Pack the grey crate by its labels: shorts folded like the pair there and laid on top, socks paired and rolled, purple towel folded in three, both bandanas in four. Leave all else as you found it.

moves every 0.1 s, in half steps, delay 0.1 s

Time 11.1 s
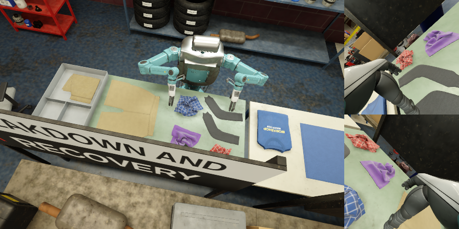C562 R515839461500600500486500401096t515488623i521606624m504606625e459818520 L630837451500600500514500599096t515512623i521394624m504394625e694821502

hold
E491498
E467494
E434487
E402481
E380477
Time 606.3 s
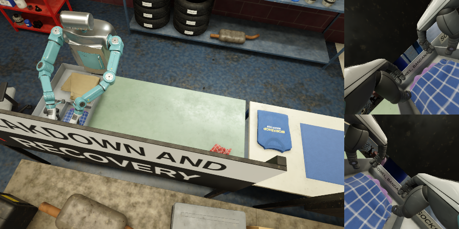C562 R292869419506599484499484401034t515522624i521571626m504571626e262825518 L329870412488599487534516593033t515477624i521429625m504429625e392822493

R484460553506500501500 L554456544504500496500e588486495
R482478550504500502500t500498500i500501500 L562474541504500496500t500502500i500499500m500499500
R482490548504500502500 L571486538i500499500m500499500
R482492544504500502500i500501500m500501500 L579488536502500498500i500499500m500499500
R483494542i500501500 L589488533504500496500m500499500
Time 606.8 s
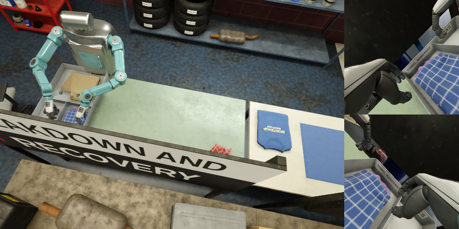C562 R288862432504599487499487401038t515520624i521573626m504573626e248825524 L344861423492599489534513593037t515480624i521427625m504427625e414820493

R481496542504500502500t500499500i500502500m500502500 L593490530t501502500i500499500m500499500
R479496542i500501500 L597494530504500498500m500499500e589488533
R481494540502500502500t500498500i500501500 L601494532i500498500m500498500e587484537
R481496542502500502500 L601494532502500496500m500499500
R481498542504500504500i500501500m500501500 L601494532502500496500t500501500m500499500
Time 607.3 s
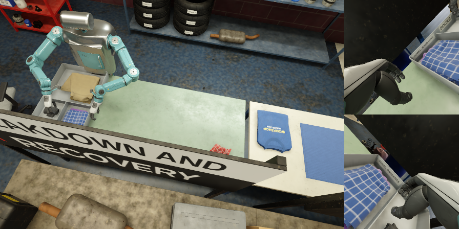C562 R283860443502599489499489401041t515519624i521575626m504575626e239825530 L369859432494599491534511593041t515481624i521425625m504425625e438818501

R479498542e468492525 L599494534504500496500
R480496544504500502500t501499500i500501500 L595496536t500502500i500499500m500499500
R480496548i500501500m500501499 L591496539t500501500
R480498550t500499500i500501500 L588494541502498498500t500501500m500499500
R478498550502500502500t500499500 L586494543
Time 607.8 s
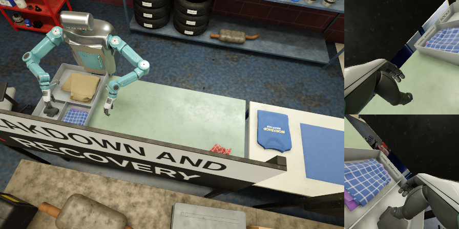C562 R278860455500600491499491400043t515518624i521576626m504576625e230824537 L395857442497600492534509594044t515483624i521424625m504424625e457814516

R478496552504500502500t500499500i500501500m500501500 L582494543t500501500i500499500m500499500
R478498554504500500500t500499500 L582496547504500500500
R476498554t500499500i500501500 L582496549t500501500m500499500
R477498556502500500500m500501500 L583494551502498498500
R477496558t500499500i500501500 L581494554502498498500t500501500i500499500m500499500
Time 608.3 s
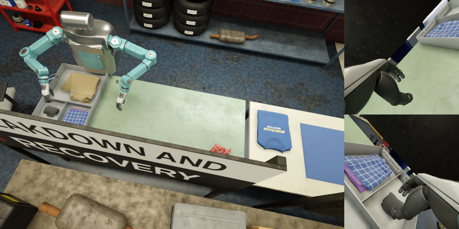C562 R271859469500600493499493400045t515517624i521577626m504577625e221823548 L417856454497600494533507594045t515483624i522423625m504423625e471807535

R477498558502500500500 L579496554
R479500558504500500500 L577498554504500500500
R482498548 L564498545
R487500535 L545498532502498500500
R491500517 L523500516
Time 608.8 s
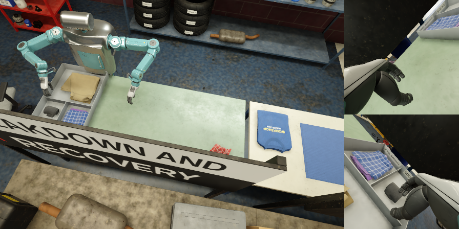C562 R266858484500600495499495400047t515516624i521578626m504578625e214820561 L436855468498600495533505594047t515484624i522422625m504422625e476797556

R496500504 L508500505
hold
hold
hold
B500501500
B499504499
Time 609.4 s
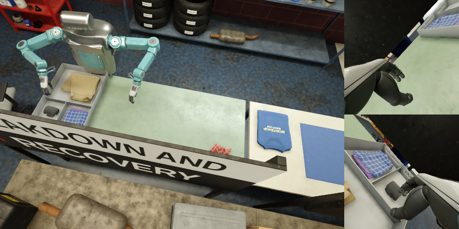C562 R265858485500600495499495400047t515516624i521578626m504578625e213819563 L437855469498600495532505595047t515484624i522422625m504422625e477795559

B498508498
B496513497
B495517496
B494521494
B493525493
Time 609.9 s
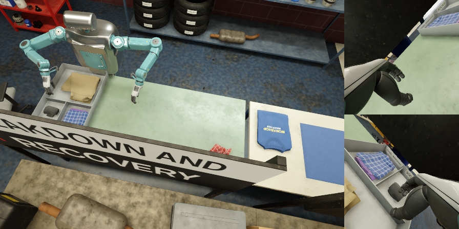C562 R271858487500600495498495400047t515516624i521578626m504578625e218819565 L443855469498600495533505594047t515484624i522422625m504422625e482795558

B492529493
B491533492
B490537491
B489541490
B488544489
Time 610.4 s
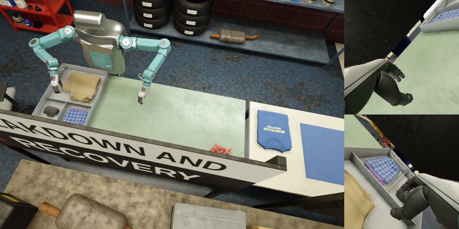C562 R286858491500600495495495400047t515516624i521578626m504578625e235819570 L457855467498600495536505593047t515484624i522422625m504422625e498795555

B488547488
B487550487
B486553487
B485556486
B484559485
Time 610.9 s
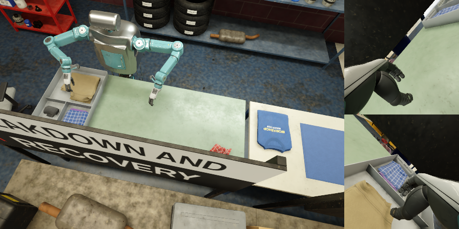C562 R310858495500600495490495401047t515516624i521578626m504578625e262819577 L480855464498600496541505591047t515484624i522422625m504422625e524795550

B484561484
B483563484
B483565484
B482567484
B482568483
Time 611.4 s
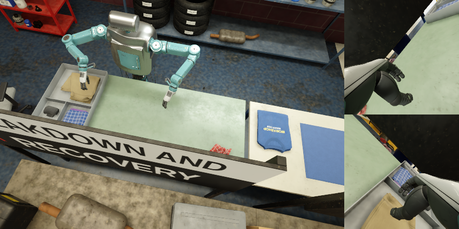C562 R340858500499600495484495401047t515516624i521578626m504578625e297819585 L508855458498600496546505589047t515484624i522422625m504422625e557795542

B482569482
B482570482
B481571482
B481571482
B481571482
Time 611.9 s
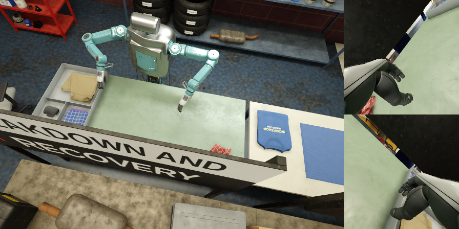C562 R374858504499600495477495403047t515516624i521578626m504578625e337819591 L539855450497600496552505585047t515484624i522422625m504422625e593795530

B481571483
B482571483
B482570482
B482569482
B482568483
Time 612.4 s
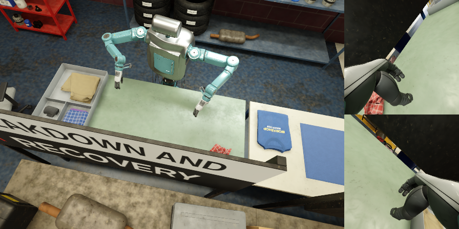C562 R409858504498600495470495405047t515516624i521578626m504578625e377819594 L569855439497600496558505581047t515484624i522422625m504422625e629795515

B482566484
B483564484
B484563484
B484561484
B484558485
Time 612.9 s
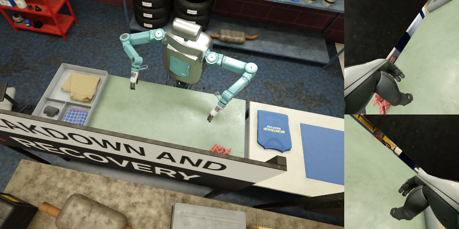C562 R440858503498600495464495407047t515516624i521578626m504578625e415819594 L596855428497600496563505578047t515484624i522422625m504422625e661795500

B485555486
B486553487
B487550488
B487547488
B488543489
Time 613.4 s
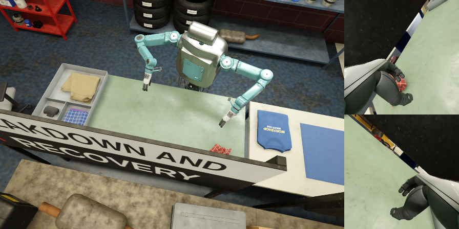C562 R466858500498600496460495409047t515516624i521578626m504578625e447819593 L618855417496600496567505574047t515484624i522422625m504422625e687795485

B489540490
B490536491
B491532492
B493528493
B494524494
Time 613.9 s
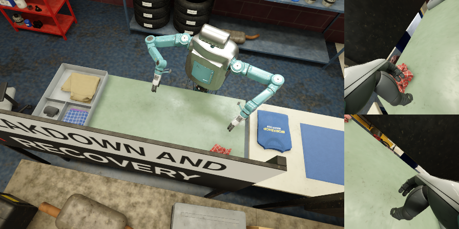C562 R484858498498600496456495410047t515516624i521578626m504578625e469819591 L633855409496600497569505572047t515484624i522422625m504422625e705795474

B494520495
B495516496
B497512497
B498508498
hold
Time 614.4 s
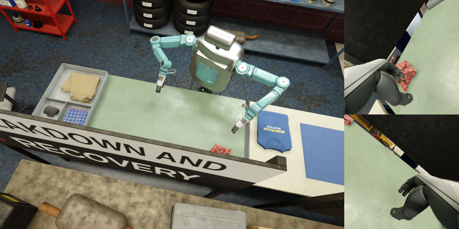C562 R492858496498600496455495411047t515516624i521578626m504578625e480819589 L640855406496600497571505571047t515484624i522422625m504422625e714795469

hold
hold
hold
hold
hold
